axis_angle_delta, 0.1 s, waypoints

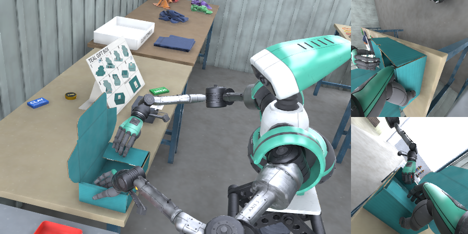R 582 -17 873, 21 41 -89, 0 91 42, 53, tips 16 9 124, 21 79 125, 4 75 125, -12 73 121, -27 90 109. L 609 206 841, 78 9 -62, 17 92 35, 4, tips 16 -34 124, 22 -56 125, 4 -50 121, -12 -53 122, -28 -54 110. Base. Camera 306 1053 1683, 8 -86 -50, -98 -17 12

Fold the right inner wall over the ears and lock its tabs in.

right position: 0.4 0.0 -0.5; rotation: -0.90 -0.43 -0.03 5.6; gripper: 5.0; thumb: -0.2 0.3 0.0; index: 0.0 0.1 0.0; middle: 0.0 -0.4 0.0; ring: 0.0 -0.3 0.0; little: 0.0 0.1 0.0
left position: -0.1 0.1 -0.9; rotation: 0.42 0.90 0.10 1.1; gripper: 0.0; thumb: 0.4 -3.0 -1.4; index: -0.2 1.4 -0.6; middle: 0.1 0.3 -0.2; ring: 0.0 0.0 0.0; little: 0.0 0.0 0.0
base: 0.0 0.0 0.0
